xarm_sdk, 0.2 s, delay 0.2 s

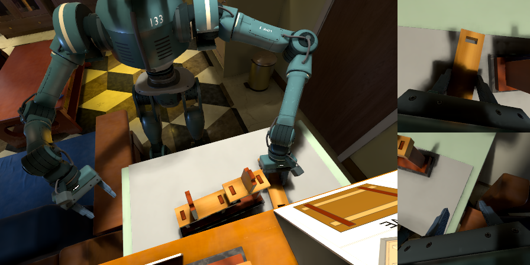R 545 -176 141, 32 31 -90, 71 -71 1, 70. L 500 407 31, 39 0 -92, 2 -100 0, 55. Base. Camera 710 155 705, -57 -1 -82, 8 99 -7
right.set_servo_cartesian([544.9, -175.6, 141.1, 179.6, -26.1, 45.2])
right.set_gripper_position(539)
left.set_servo_cartesian([500.1, 407.4, 31.5, 179.8, -22.9, 1.0])
left.set_gripper_position(429)
base.move(0.0, 0.0, 0.0)

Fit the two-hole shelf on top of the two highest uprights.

right.set_servo_cartesian([544.6, -175.8, 141.3, 179.6, -26.1, 45.2])
left.set_servo_cartesian([500.7, 405.6, 112.3, 179.9, -22.9, -4.6])
left.set_gripper_position(352)
